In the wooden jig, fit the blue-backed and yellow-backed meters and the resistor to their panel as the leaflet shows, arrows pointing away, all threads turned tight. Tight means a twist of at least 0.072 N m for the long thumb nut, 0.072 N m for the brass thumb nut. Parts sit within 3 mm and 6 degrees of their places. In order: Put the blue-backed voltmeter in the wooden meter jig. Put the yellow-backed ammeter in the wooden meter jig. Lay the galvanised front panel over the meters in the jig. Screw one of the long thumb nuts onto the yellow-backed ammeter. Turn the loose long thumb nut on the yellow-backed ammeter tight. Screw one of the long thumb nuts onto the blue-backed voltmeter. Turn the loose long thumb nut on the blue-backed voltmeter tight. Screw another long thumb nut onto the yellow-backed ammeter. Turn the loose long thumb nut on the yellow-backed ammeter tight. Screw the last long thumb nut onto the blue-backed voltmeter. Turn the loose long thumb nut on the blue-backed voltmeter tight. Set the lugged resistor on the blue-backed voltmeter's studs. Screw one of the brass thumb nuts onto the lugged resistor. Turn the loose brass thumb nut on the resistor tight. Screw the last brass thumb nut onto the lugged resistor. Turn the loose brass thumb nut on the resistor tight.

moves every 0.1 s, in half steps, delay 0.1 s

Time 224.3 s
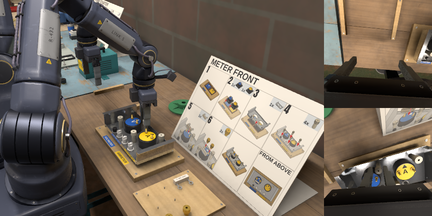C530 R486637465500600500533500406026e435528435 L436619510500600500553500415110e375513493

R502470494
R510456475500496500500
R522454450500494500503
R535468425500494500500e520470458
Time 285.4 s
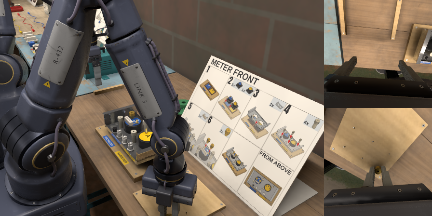C530 R504648376500600500595500469017e473518382 L436619510500600500553500415110e375513493

R499428502500484500500
R497408505500476500500
R490406525500456500500e402480396
R482422551500436500500e429500378
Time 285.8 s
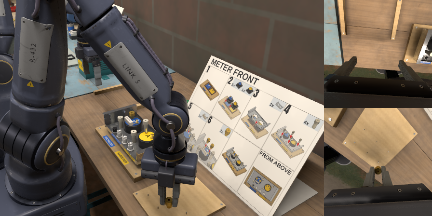C530 R504633377500600501598500482017e459512376 L436619510500600500553500415110e375513493

R477454579498418499500
R471480602498408499500
R467496611499404502500
R467498611502402501500
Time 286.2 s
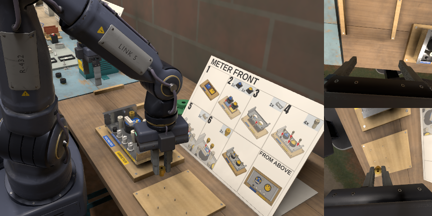C530 R499625394500600499592500540017e451512363 L436619510500600500553500415110e375513493

R467498611502400501500
R466498610503402499500
R466498613502402501500e507500568
R467498611502404501500e508502569
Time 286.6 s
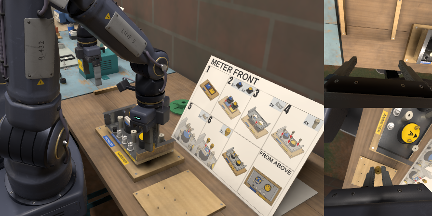C530 R492625416500600499544501590017e453510377 L436619510500600500553500415110e375513493

R468500614502400501500e511506568
R466500613502400501500e515510563
R466498613502400501500e515512563
R466498613502402501500e515514563
